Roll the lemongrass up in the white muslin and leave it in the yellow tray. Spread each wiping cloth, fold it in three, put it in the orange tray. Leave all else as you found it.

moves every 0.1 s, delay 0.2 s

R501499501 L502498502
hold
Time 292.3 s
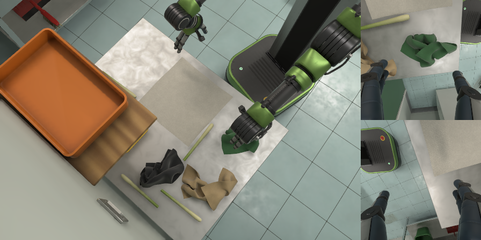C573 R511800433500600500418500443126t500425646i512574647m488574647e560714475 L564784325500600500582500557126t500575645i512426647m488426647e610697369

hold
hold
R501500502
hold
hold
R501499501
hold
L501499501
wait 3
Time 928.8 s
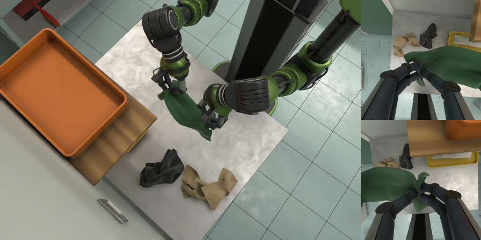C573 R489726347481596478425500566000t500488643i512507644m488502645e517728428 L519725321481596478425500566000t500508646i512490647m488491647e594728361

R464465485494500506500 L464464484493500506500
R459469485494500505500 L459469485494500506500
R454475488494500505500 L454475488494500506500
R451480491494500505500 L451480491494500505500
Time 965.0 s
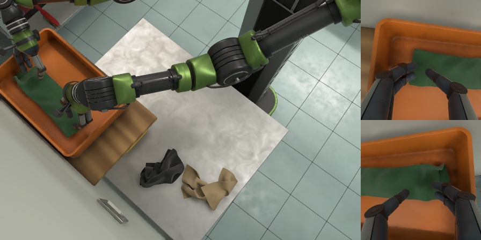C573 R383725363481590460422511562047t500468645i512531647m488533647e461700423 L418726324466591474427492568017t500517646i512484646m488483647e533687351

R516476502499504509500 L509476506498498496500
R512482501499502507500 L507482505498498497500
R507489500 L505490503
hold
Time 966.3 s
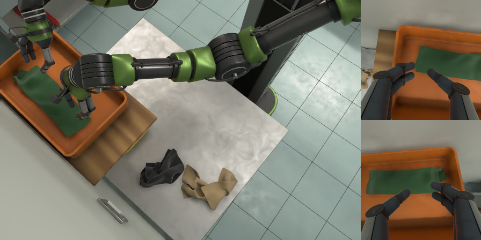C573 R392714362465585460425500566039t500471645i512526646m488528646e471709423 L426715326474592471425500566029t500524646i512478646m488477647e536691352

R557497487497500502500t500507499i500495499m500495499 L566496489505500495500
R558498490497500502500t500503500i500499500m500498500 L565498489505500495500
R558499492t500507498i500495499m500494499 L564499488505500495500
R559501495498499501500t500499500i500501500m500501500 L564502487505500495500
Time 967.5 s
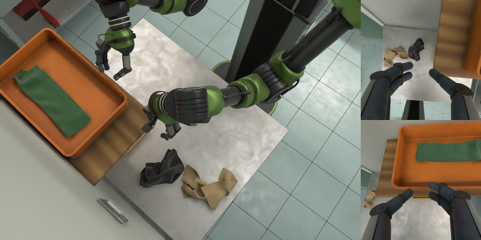C573 R452717357463579451420500560030t500476646i512523647m488523647e514728436 L489722312486598484424499565032t500525646i512476646m488476647e572718348

R554528513496490496500 L550538485503498497500
R549535511494489494500 L548539484503498497500
R545541510493489493500 L547541484503498497500
R540547509493489492500 L544543484
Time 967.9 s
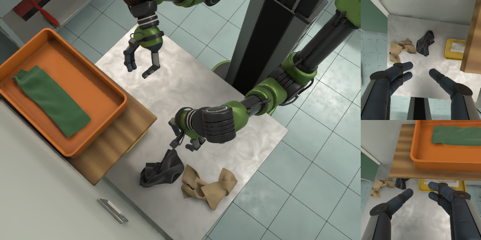C573 R471726362470578445415503552030t500476646i512523647m488523647e531729449 L506735306489599489423499564032t500525646i512476646m488476647e584724351

R537549508493489492500 L542546485502498497500
R534551508493489492500 L539548486502498498500
R532552508493489492500 L537550487502498498500
R529552508491488494500 L535552487502499498500
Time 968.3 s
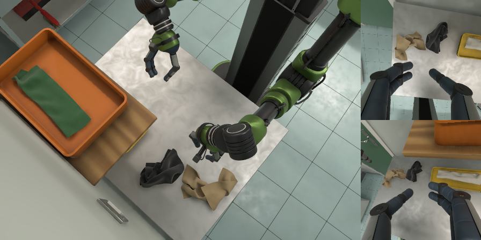C573 R485742364485575436409515539030t500476646i512523647m488523647e544727459 L521750301492599492421499562032t500525646i512476646m488476647e594727355

R526550508489488497500 L533553488502499498500
R523545507486489502500 L530554489502498498500
R520541507484490506500 L528555490502498498500
R519537506483490509500 L524554491501498498500
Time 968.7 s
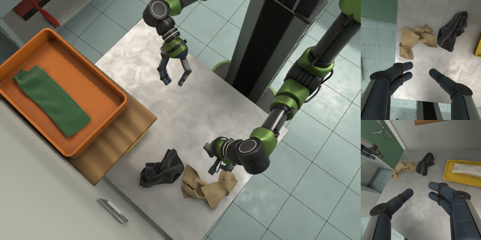C573 R495760366499568426406524524030t500476646i512523647m488523647e550725462 L533769296494600495421499561032t500525646i512476646m488476647e600728358

R517535506482491511500 L520552493501498497500
R515533505482491511500 L517550494501498497500
R512532505482491511500 L515548495501498497500
R509530504482491511500 L513547496500498497500
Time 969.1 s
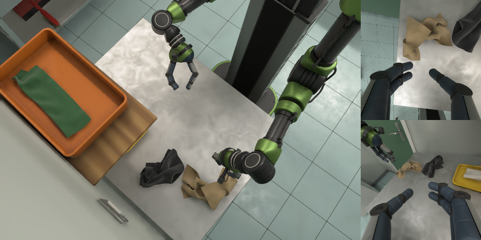C573 R502772367502551414402517508030t500476646i512523647m488523647e553724463 L541788292497600497419500559032t500525646i512476646m488476647e601728358

R508527504483491510500 L511545497500498497500
R505521503486493508500 L508538498
R503514502490495506500 L505528499500499498500
R502507501494497504500 L502515500
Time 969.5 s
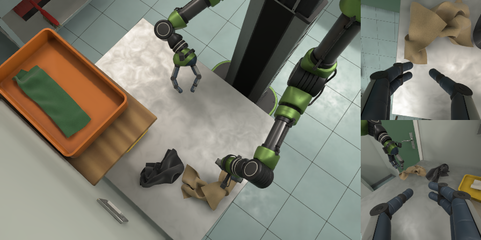C573 R505782368506532405400505496030t500476646i512523647m488523647e550726459 L545804291501600498418502557032t500525646i512476646m488476647e600728355

R501503501 L501506501
L501501501500500500500
hold
hold
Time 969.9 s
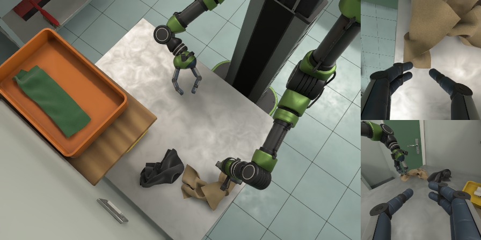C573 R506785368508525404400500492030t500476646i512523647m488523647e548726457 L546810290503600498417503556032t500525646i512476646m488476647e599727354

L500499501
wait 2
R499500502 L498500501
L498500502
R499500501
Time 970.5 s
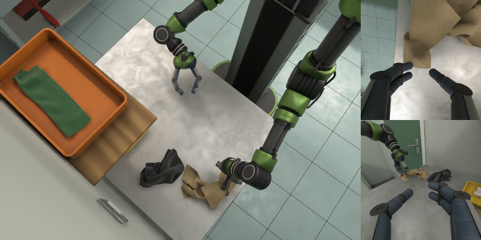C573 R505785368508526404400500492030t500476646i512523647m488523647e548726457 L546810290503600498417503556032t500525646i512476646m488476647e599727354

hold
hold
hold
L499503501500499500500
L498507502500497500500
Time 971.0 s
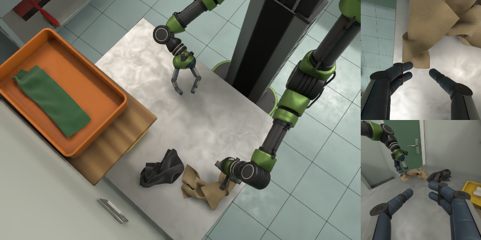C573 R505785368508526404400500492030t500476646i512523647m488523647e548726457 L546810291503600498417503556032t500525646i512476646m488476647e599727354

L496513504500495500500
L496518504499493500500
L497519504499493500500
L499517502499494500500
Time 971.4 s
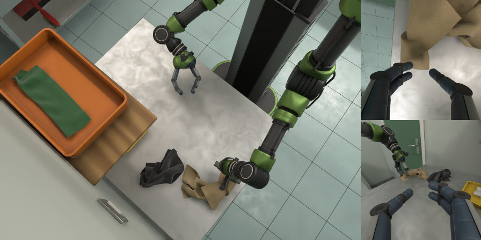C573 R505785368508526404400500492030t500476646i512523647m488523647e548726457 L545813291503600499415503553032t500525646i512476646m488476647e598727353

L500514501
L502512500
L502510499500500500500
L502508499
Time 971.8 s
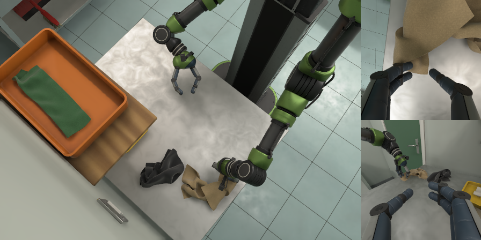C573 R505785368508526404400500492030t500476646i512523647m488523647e548726457 L544819292503600498412504547032t500525646i512476646m488476647e597727352

L502506499
hold
L501501500
hold
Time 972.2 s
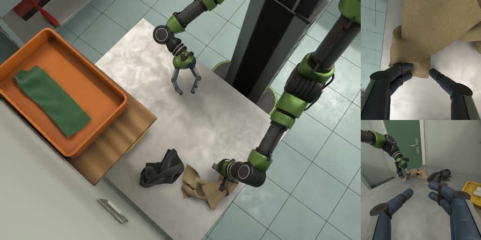C573 R505785368508526404400500492030t500476646i512523647m488523647e548726457 L545822291503600498412504547032t500525646i512476646m488476647e597726350

hold
L500501501t500496500i500504500m500504500
Lt500495500i500505500m500505500
L499501501t500495500m500505500
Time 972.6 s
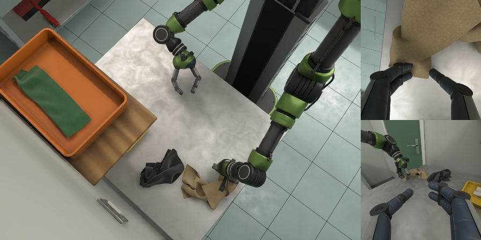C573 R505785369508526404400500492030t500476646i512523647m488523647e547726457 L544822291503600498412503548031t500525646i512476646m488476647e597726350

L499501502t500495500i500505500m500505500
L499501502t500495500i500505500m500505500
L499501502t500495500i500505500m500505500
Lt500495500i500505500m500505500
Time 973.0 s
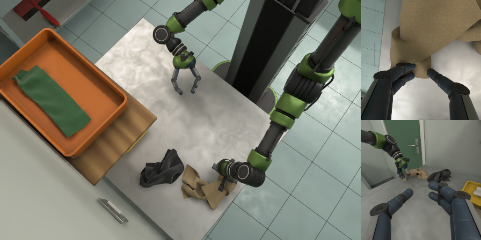C573 R505785368508526404400500492030t500476646i512523647m488523647e547726457 L544822291503600498412503548020t500519645i512482647m488482647e596726350

L499501502t500495500i500505500m500505500
L499501502t500495500i500505500m500505500
L499501502t500495500i500505500m500506500
L499501502t500495500i500505500m500505500
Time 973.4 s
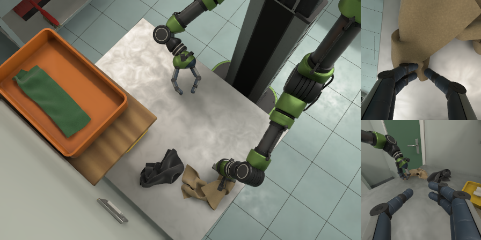C573 R505785368508526404400500492030t500476646i512523647m488523647e548726457 L543822292503600498412503548009t500514645i512488647m488488647e596726350

L499501502t500495500i500505500m500505500
Lt500495500i500506500m500505500
Lt500494500i500502499m500505500
Lt500499500m500506500
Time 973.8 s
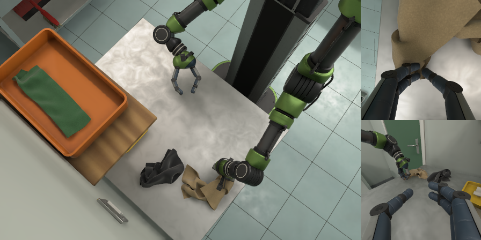C573 R505785369508526404400500492030t500476646i512523647m488523647e547726457 L543822292503600498412504548002t500510646i512490648m488493647e596726350

Lt500497499i500504499m500502499
Lt500488494i500513495m500509495
Lt500479489i500519492m500515492
Lt500473484i500524488m500520489
hold
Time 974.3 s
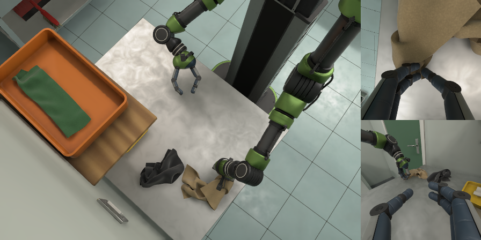C573 R505785368508526404400500492030t500476646i512523647m488523647e547726457 L542822292503600498412504548000t500509646i512490647m488495647e596726350

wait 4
L501499502
L501497502
L501494501
L501491501
L501487501
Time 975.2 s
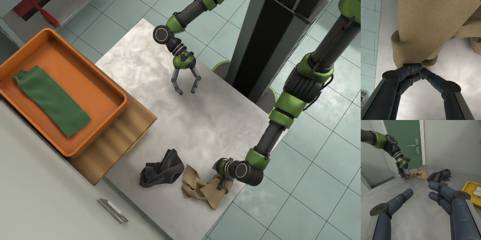C573 R505785368508526404400500492030t500476646i512523647m488523647e548726457 L542822292503600498412504548000t500507645i512493647m488496646e596726351

L501483503499500501500
L501480504
L501479505498500501500
L501482505
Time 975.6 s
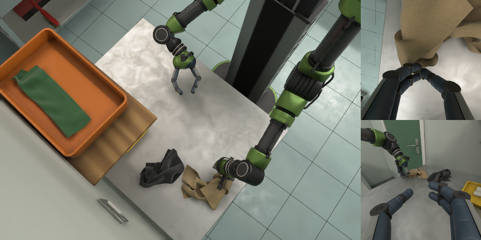C573 R505785368508526404400500492030t500476646i512523647m488523647e548726457 L543817292503600498412503547000t500507645i512493647m488496646e598727354

L501486504499500501500
L501492503
hold
hold
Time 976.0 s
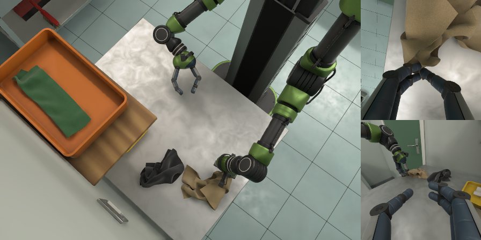C573 R505785369508526404400500492030t500476646i512523647m488523647e548726457 L543812294501600496412503547000t500507645i512493647m488496646e600728358

hold
hold
hold
hold
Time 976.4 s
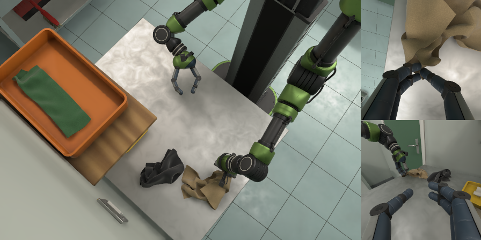C573 R505785368508526404400500492030t500476646i512523647m488523647e548726457 L543811294501600496412503547000t500507645i512493647m488496646e600728358

L500491501500499501500
L500481502500498503500
L500468504500496504500
L500459506500495506500
L500452507500494506500
L499450509500494506500
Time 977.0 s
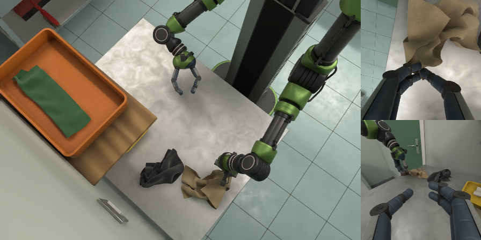C573 R505785368508526404400500492030t500476646i512523647m488523647e548726457 L543804294498600496411500545000t500507645i512493647m488496646e603729362

L498446511501492506500
L496443514502491506500
L496441518502490505500
L495440521502489505500
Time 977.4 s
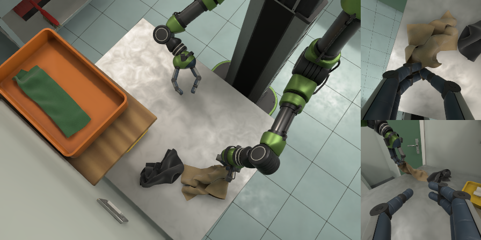C573 R505785368508526404400500492030t500476646i512523647m488523647e547726457 L542786297491600496407493537000t500507645i512493647m488496646e607730369

L495441523502489505500
L494442525503489505500
L494445525503489505500
L494449524503489504500
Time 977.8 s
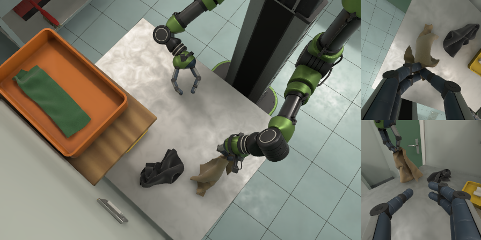C573 R505785368508526404400500492030t500476646i512523647m488523647e547726457 L540766304485599497404487524000t500507645i512493647m488496646e610730374

L495454523503490504500
L495458522502491503500
L496462522502491503500
L496463522502491503500
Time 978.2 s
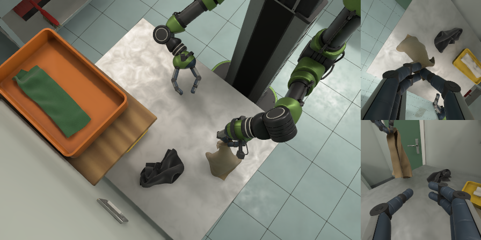C573 R505785368508526404400500492030t500476646i512523647m488523647e547726457 L538748312481598498402481512000t500506645i512493647m488496646e612730377

L496464523503490503500
L496465523503490503500
L496472520503492503500
L497480516502494503500
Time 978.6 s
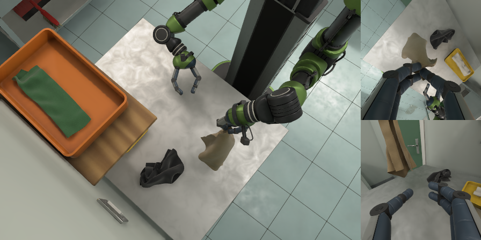C573 R505785368508526404400500492030t500476646i512523647m488523647e547726457 L536736320478598498402478500000t500506645i512493647m488496646e614729377

L499489510
L500494505
L500498502500499500500
hold
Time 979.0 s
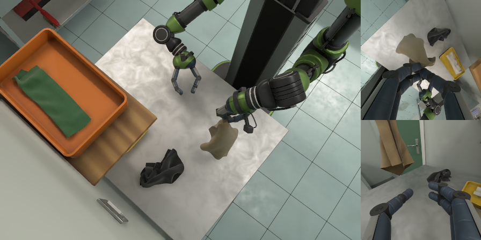C573 R505785369508526404400500492030t500476646i512523647m488523647e547726457 L535729325475597498403475493000t500506645i512493647m488496646e614729378

hold
hold
hold
hold
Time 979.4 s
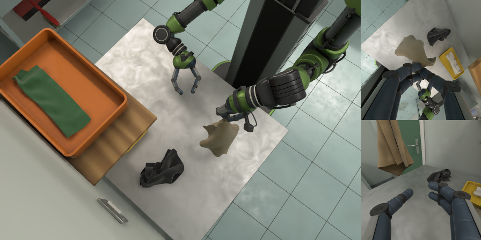C573 R505785368508526404400500492030t500476646i512523647m488523647e547726457 L535729325476597498403475492000t500506645i512493647m488496646e614729378

hold
hold
hold
hold
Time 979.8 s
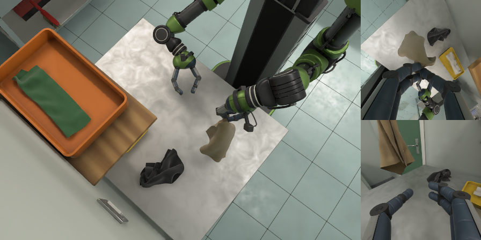C573 R505785368508526404400500492030t500476646i512523647m488523647e547726457 L535729325475597498403475492000t500506645i512493647m488496646e614729378

hold
hold
hold
hold
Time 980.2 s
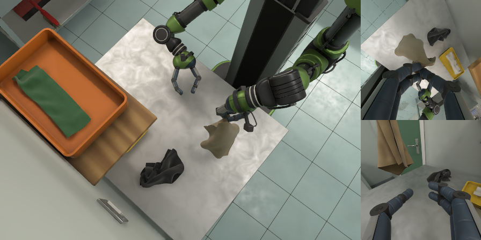C573 R505785368508526404400500492030t500476646i512523647m488523647e547726457 L535729325475597498403475492000t500506645i512493647m488496646e614729378

hold
hold
hold
hold
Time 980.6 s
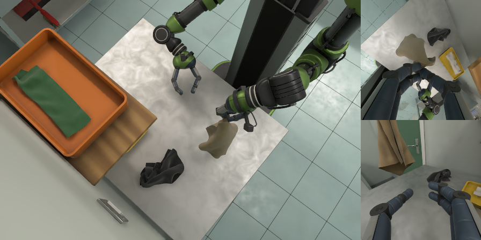C573 R505785368508526404400500492030t500476646i512523647m488523647e547726457 L535729325475597498403475492000t500506645i512493647m488496646e614729378

hold
hold
hold
hold
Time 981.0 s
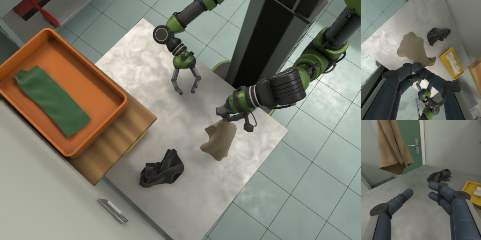C573 R505785368508526404400500492030t500476646i512523647m488523647e547726457 L535729325475597498403475492000t500506645i512493647m488496646e614729378

hold
hold
hold
hold
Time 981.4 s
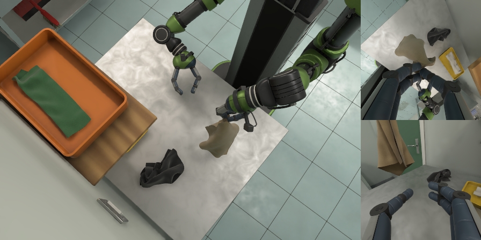C573 R505785368508526404400500492030t500476646i512523647m488523647e547726457 L535729325475597498403475492000t500506645i512493647m488496646e614729378

hold
hold
hold
hold
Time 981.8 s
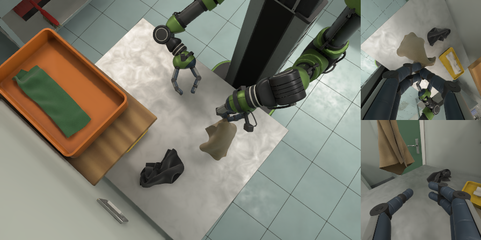C573 R505785368508526404400500492030t500476646i512523647m488523647e547726457 L535729325475597498403475492000t500506645i512493647m488496646e614729378

hold
hold
hold
hold
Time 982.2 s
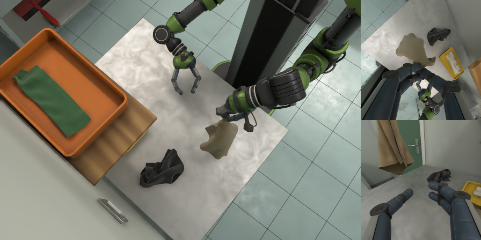C573 R505785368508526404400500492030t500476646i512523647m488523647e547726457 L535729325475597498403475492000t500506645i512493647m488496646e614729378

hold
hold
hold
hold
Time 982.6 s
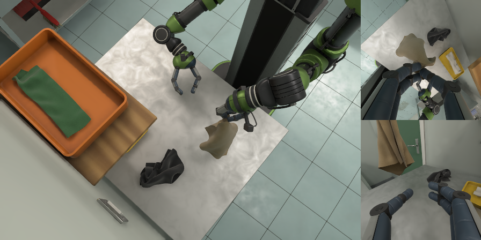C573 R505785368508526404400500492030t500476646i512523647m488523647e547726457 L535729325475597498403475492000t500506645i512493647m488496646e614729378

hold
hold
hold
hold
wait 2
